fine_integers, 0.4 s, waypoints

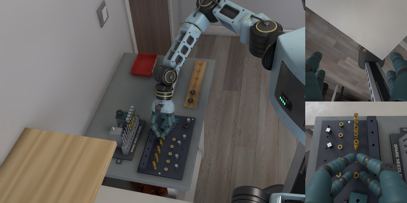R 429 -297 59, 33 47 -82, 82 -57 0, 0, tips 19 -7 131, 19 7 131, -19 12 131, -19 -13 131. L 442 260 285, 0 0 -100, 0 -100 0, 112, tips 19 66 131, 19 -66 131, -19 -66 131, -19 66 131. Base. Camera 628 460 1072, -16 -66 -73, -93 35 -11
42859,-29703,5930,-24477,-12717,-7701,0,1857,-684,13143,1857,743,13134,-1857,1233,13130,-1857,-1259,13115,44242,25984,28521,31414,14,-29,11170,1857,6610,13104,1857,-6608,13104,-1857,-6608,13104,-1857,6613,13102,0,0,0

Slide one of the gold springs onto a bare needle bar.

42866,-29750,7660,-24476,-12716,-7703,0,1857,-254,12894,1857,21,12729,-1857,253,12772,-1857,-304,12755,44246,25983,28521,31407,22,-14,11170,1857,6610,13105,1857,-6608,13104,-1857,-6608,13104,-1857,6613,13102,-5,3,-1
